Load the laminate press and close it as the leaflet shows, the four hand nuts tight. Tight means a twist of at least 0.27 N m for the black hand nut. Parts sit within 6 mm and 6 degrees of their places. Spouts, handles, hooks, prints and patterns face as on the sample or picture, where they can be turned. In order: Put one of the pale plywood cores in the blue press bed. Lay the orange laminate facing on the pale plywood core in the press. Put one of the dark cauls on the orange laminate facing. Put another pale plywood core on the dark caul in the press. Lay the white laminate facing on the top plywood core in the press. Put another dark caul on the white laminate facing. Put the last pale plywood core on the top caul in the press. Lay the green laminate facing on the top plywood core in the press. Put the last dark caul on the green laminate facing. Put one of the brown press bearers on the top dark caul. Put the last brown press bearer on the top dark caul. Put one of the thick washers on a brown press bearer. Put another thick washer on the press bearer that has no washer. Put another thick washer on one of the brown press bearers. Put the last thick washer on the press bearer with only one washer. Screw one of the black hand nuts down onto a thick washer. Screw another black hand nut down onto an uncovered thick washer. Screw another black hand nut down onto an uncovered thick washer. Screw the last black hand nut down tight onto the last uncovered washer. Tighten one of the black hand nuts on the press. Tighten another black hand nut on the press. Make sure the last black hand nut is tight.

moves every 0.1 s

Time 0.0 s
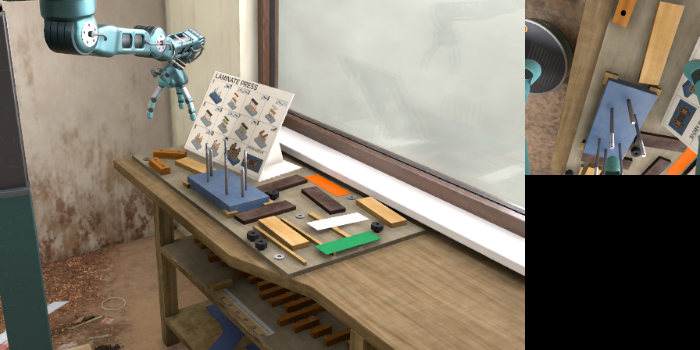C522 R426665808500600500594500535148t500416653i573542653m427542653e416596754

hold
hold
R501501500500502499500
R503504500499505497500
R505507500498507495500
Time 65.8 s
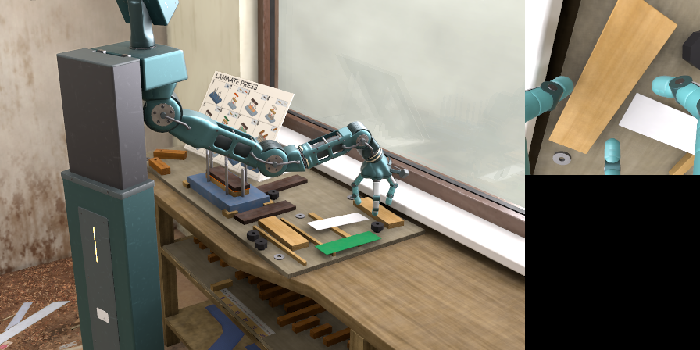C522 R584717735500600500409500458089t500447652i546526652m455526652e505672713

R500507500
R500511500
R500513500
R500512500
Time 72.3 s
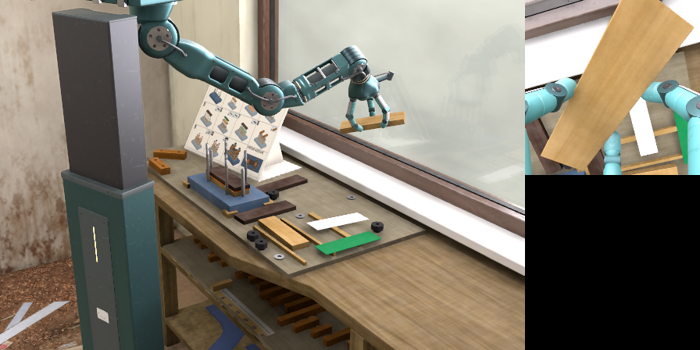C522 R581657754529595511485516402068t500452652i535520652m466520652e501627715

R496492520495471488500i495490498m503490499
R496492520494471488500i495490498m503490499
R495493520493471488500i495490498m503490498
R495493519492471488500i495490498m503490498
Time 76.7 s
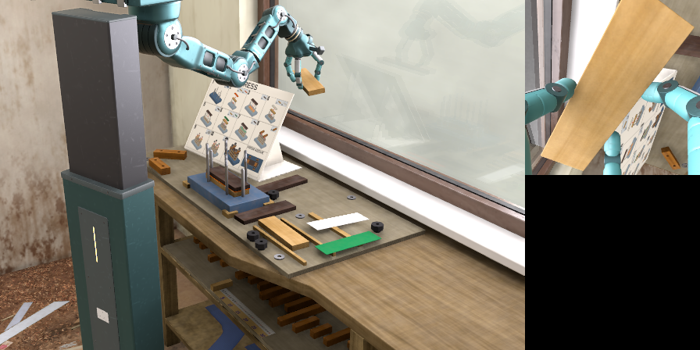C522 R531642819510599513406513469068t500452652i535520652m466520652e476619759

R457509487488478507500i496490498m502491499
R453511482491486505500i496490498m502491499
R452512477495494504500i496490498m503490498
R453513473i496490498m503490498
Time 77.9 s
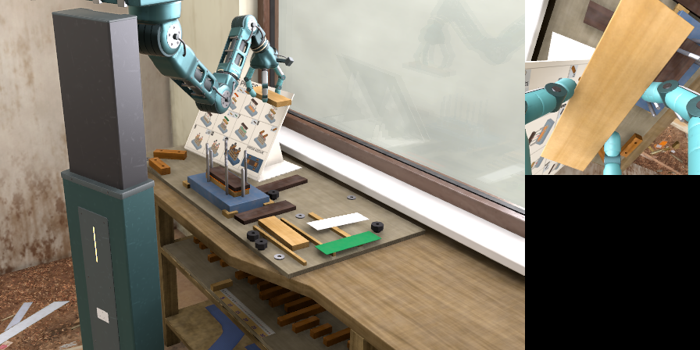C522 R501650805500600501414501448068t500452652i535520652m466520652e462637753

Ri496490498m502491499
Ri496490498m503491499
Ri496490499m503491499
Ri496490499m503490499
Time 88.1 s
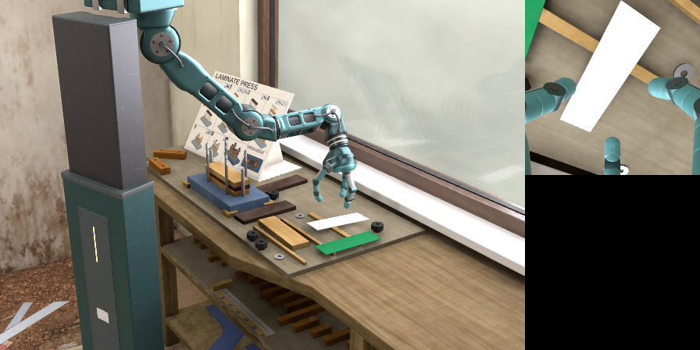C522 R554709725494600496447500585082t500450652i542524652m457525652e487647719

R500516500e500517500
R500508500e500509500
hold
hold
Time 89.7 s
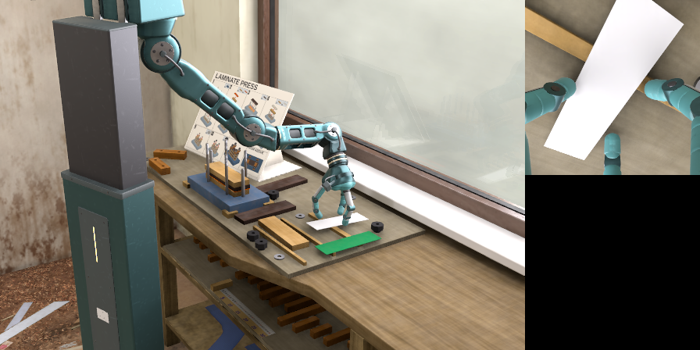C522 R553722725493600497448499585073t500451652i538522652m464521652e488651719

Ri490494500m510494500
Ri490494500m510494500
Ri490494500m510494500
Ri489494500m509495500
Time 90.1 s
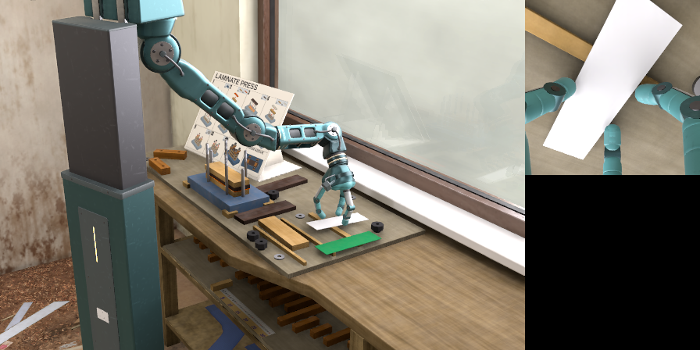C522 R553721725492600497448499585058t500450652i529517653m475514652e488651719

Ri490494500m504498500
Ri495497500m503498500
Rt500501500m501500500
Rt500505500i495497498m505497498
Rt500508499i493496496m507496497
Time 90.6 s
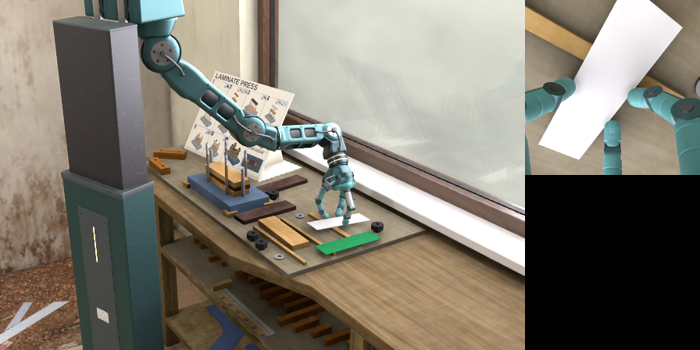C522 R553722725493600497448499585050t500450652i523513653m479512652e488651719

Ri493496497
Rt500506499m505497498
Rt500506500i495497499
hold
hold
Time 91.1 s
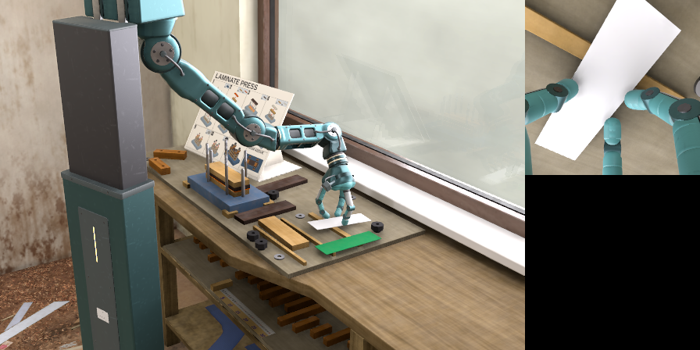C522 R553722725493600496448499585043t500453652i520512652m483510651e488651719

R501499500
R501496500
R501492500
R500490500
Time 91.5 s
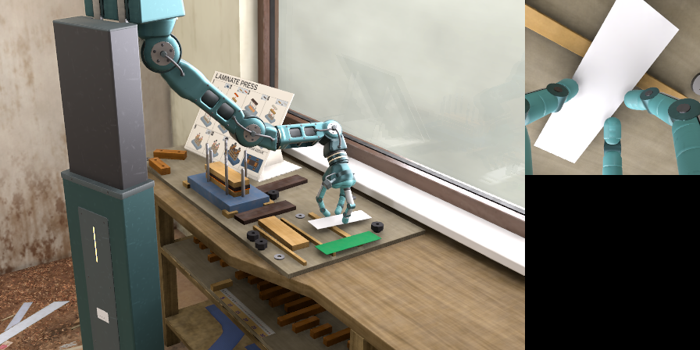C522 R554720725493600497448499585042t500453653i520511652m484509650e488651719

R500487500
R499485500
R500490500
hold
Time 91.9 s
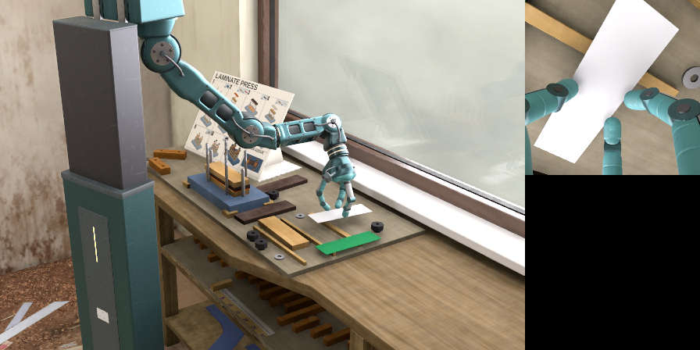C522 R554715725493600497448499585042t500453653i520511652m484509650e487652719

R500500500
hold
R500499500
R500495500e499495500
R500487500e499488500
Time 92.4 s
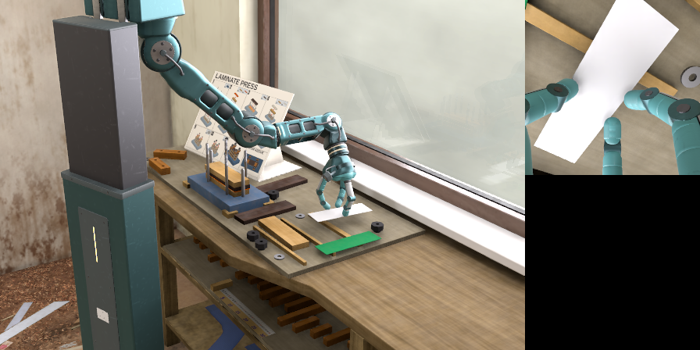C522 R554713725493600497448499585042t500453653i520511652m484509650e487651719

R500480500e499482500
R499475500e499480500
R499475500e499480500
R500479500e499480500
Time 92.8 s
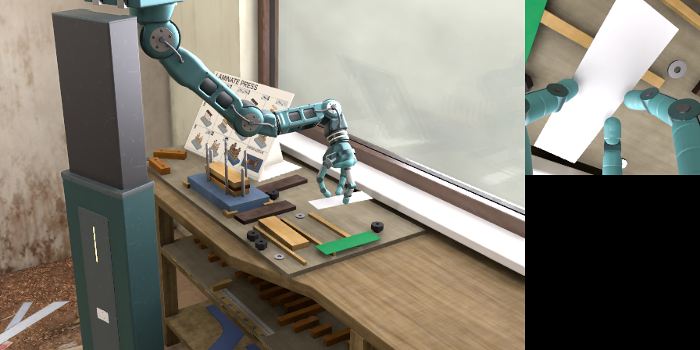C522 R553703725493600497448499585042t500453653i520511652m484509650e487643718

R500482500e500480500
R500481500e500480500
R500482500e500480500
R500487500e500480500
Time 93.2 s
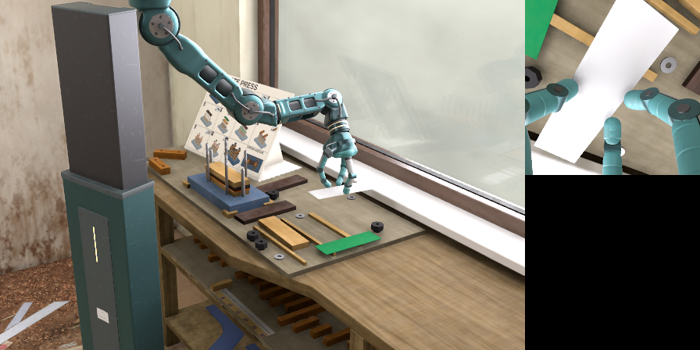C522 R553696725493600497448499585042t500453653i520511652m484509650e487635718

hold
hold
hold
hold
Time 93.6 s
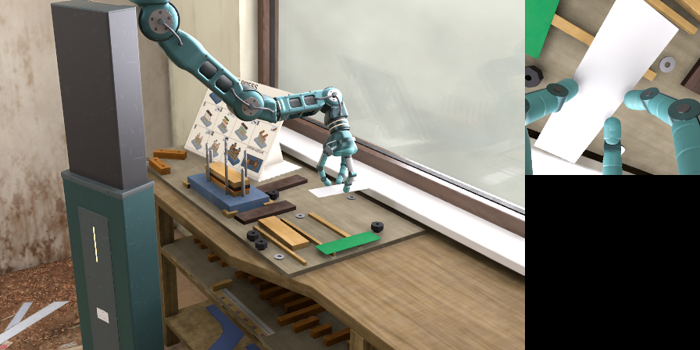C522 R554695725493600497448499585042t500453653i520511652m484509650e487632719

hold
R496490502500497500500
R490480505500494500500
R480476511501489500500
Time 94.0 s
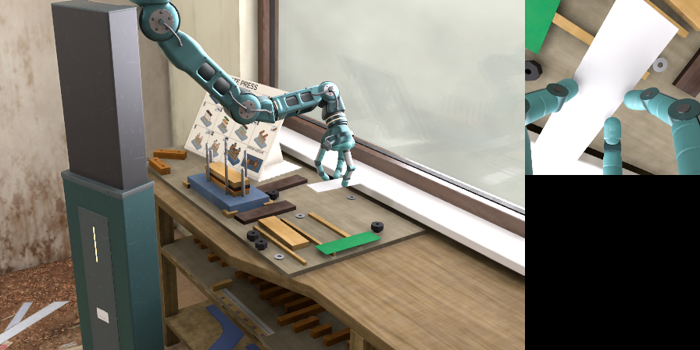C522 R551690727493600497443499582042t500453653i520511652m484509650e485634718

R471476516501485500500
R465479518501482500500
R465484518502482500500
R466488518502482500500
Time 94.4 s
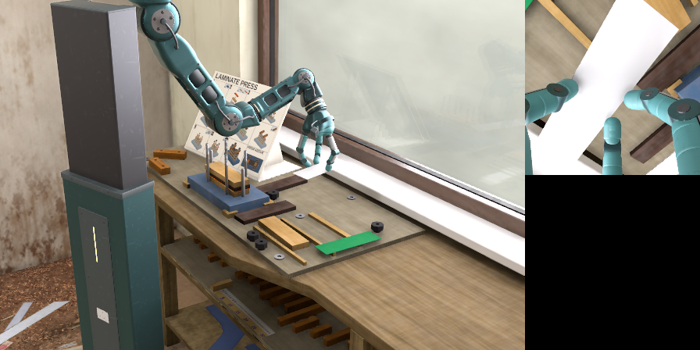C522 R537682735495600498424498565042t500453653i520511652m484509650e472643718

R466489518501481500500
R466491518501481500500
R466492519502482500500
R466493518502482500500
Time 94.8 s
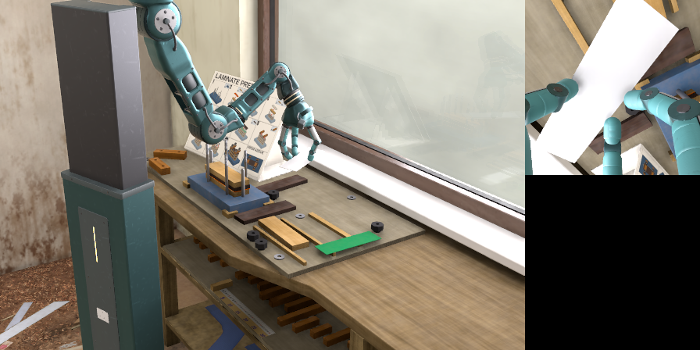C522 R522678742496600498409498541042t500453653i520511652m484509650e461648717

R466493518501481500500
R466495518501481500500
R467495518501482500500
R467496518501482501500
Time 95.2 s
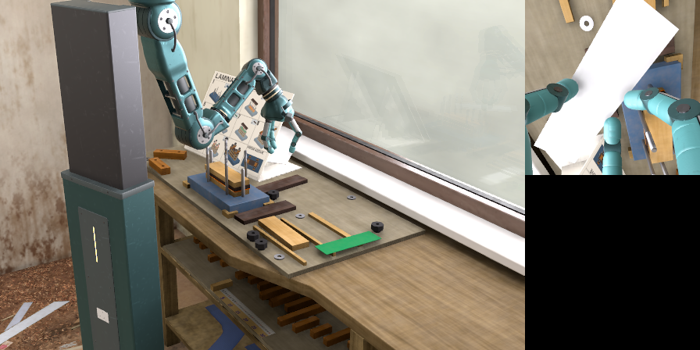C522 R508676750498600498401498515042t500453653i519511652m484509650e452651715

R466496518501482501500
R466497519501482500500
R466498518501482500500
R466498518501481500500
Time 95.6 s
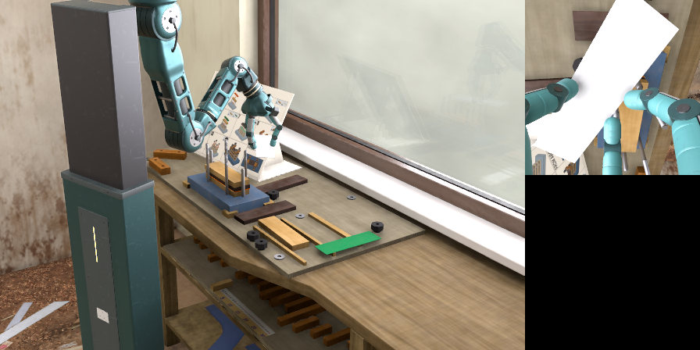C522 R493674758498600499401498488042t500453653i519511652m484509650e444653713

R466499518501481500500
R466499518501482500500
R466500518501482500500
R466502519501482500500
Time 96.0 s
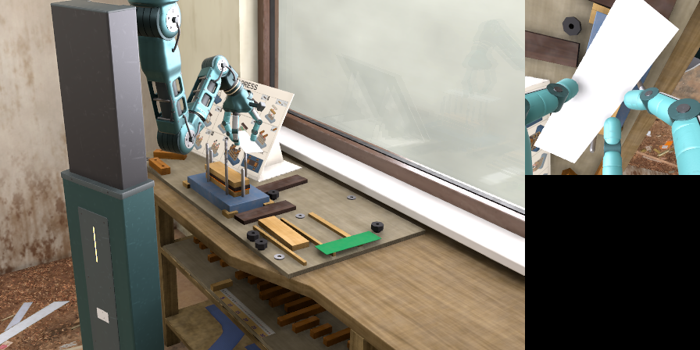C522 R479674766499600499408499461042t500453653i519511652m484509650e439654711

R467503518501482500500
R472504515501485500500
R478505511501488500500
R486507508501492500500
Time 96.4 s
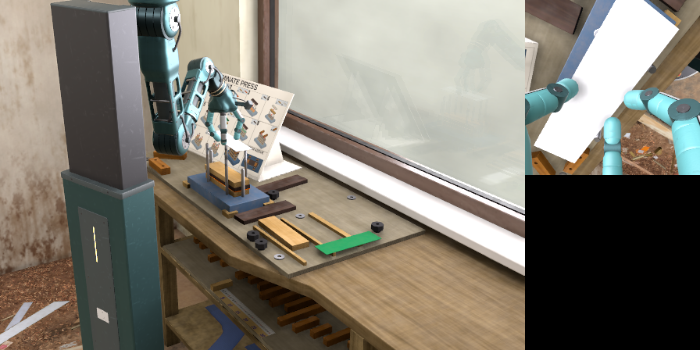C522 R468676772500600500418500443042t500453653i519511652m484509650e436655710

R492507505500495500500
R497504502
hold
R500500500501500501500
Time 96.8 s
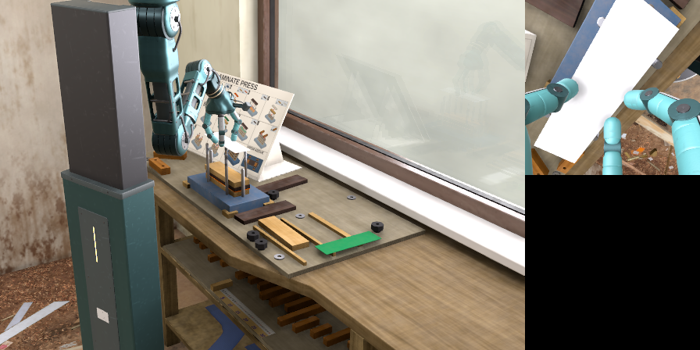C522 R466678773500600500420500440042t500453653i519511652m484509650e435655709

hold
hold
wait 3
R501501500
hold
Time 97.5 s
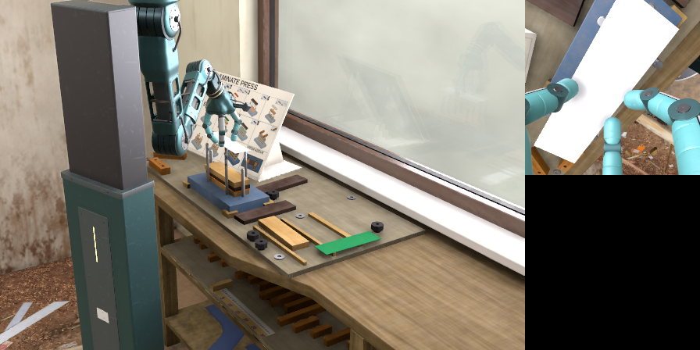C522 R466678773500600501420500440042t500453653i519511652m484509650e435655708

hold
hold
R498503498499502498500
R496507497499503496500
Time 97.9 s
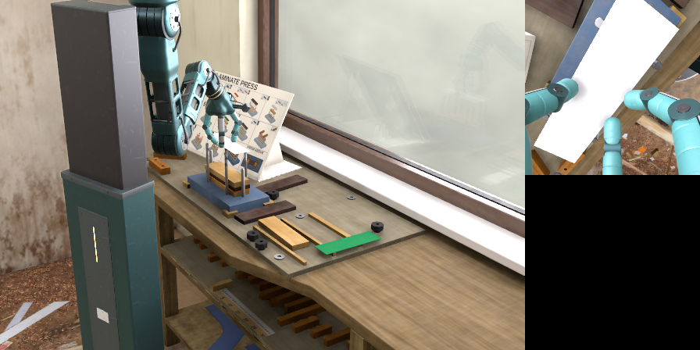C522 R466679772501600500419501442042t500453653i519511652m484509650e435655708

R497508498
R499507499
R500508500
R500513500
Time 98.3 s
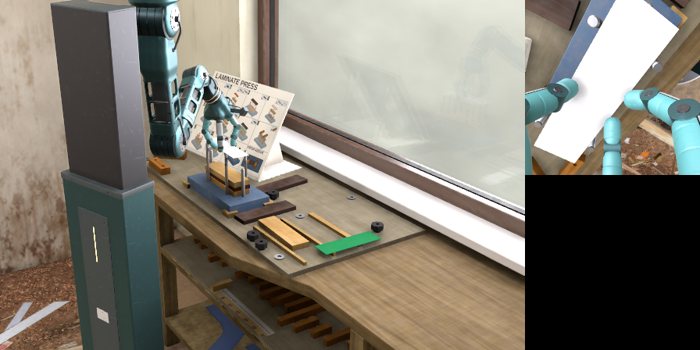C522 R466683772503600500418502443042t500453653i519511652m484509650e434655705

R500524500
R500534500
R500539500
R500537500
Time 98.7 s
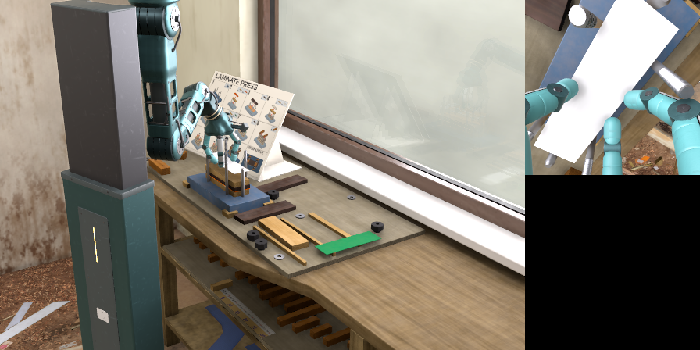C522 R466697772503600499418502442042t500453653i519511652m484509650e433656701

R500526500
R500515500
hold
R500501500
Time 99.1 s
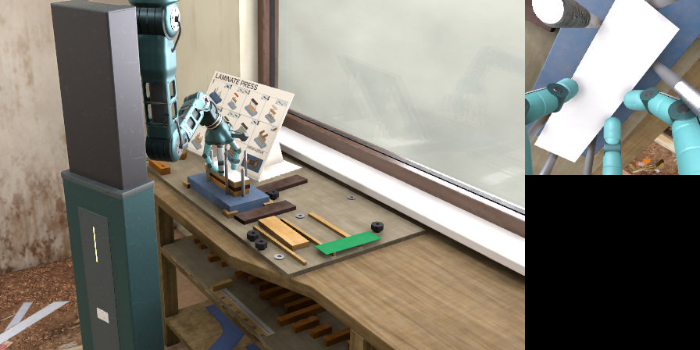C522 R466702772503600499418502442042t500453653i519511651m484509650e432656699

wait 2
Rt500505499i498499499m499500500
Rt500502500i509505501m489506502
Rt500498500i520512502m477513503
Rt500496500i524514501m474515502
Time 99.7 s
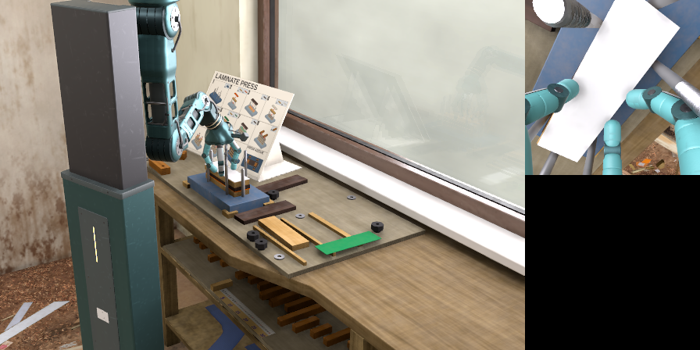C522 R466703772503600500418502442052t500454653i525514652m476514652e432656699

Rt500495500i521512500m480512500
Rt500496500i510506499
Rt500497500m496502500
hold
